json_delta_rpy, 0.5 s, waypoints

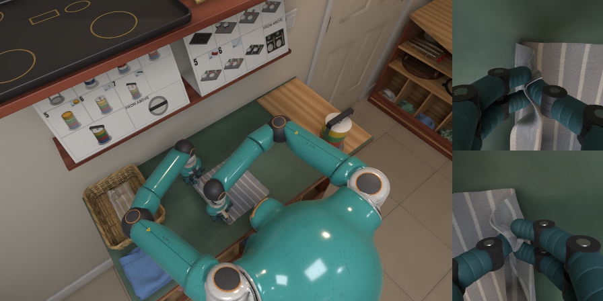R 313 90 71, 1 -5 -100, -5 100 -5, 0, tips 0 -16 143, 12 -6 143, -12 -6 144. L 506 94 72, 1 -5 -100, 8 -100 5, 0, tips 0 8 144, 12 -5 147, -12 -4 145. Base. Camera -70 280 1148, 48 -29 -83, -55 -84 -3

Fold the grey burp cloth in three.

{"right": {"position": {"x": -1.1, "y": -41.5, "z": 39.2}, "rotation": {"roll": -1.6, "pitch": 0.2, "yaw": 0.0}, "thumb": {"thumb_x": 0.0, "thumb_y": 23.4, "thumb_z": -11.9}, "index": {"index_x": 0.0, "index_y": -17.1, "index_z": -10.9}, "middle": {"middle_x": 0.0, "middle_y": -17.3, "middle_z": -11.1}}, "left": {"position": {"x": -1.5, "y": -42.1, "z": 38.3}, "rotation": {"roll": -1.6, "pitch": -0.1, "yaw": 0.0}, "thumb": {"thumb_x": 0.0, "thumb_y": -27.7, "thumb_z": -17.6}, "index": {"index_x": 0.0, "index_y": 23.8, "index_z": -13.7}, "middle": {"middle_x": 0.0, "middle_y": 20.5, "middle_z": -11.4}}}
